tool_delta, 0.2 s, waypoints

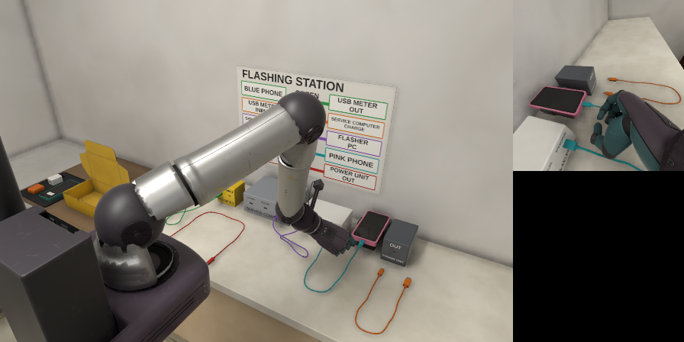R 238 725 907, 29 75 59, 82 13 -56, 0, tips 18 36 106, 19 58 108, 6 43 75, -10 40 66, -22 39 59. Base. Camera 1723, -1 47 88, 100 2 0

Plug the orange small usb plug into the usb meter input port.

R477615504496481498501t500500500i500500500m500501500r500500500l500499500 B500500500
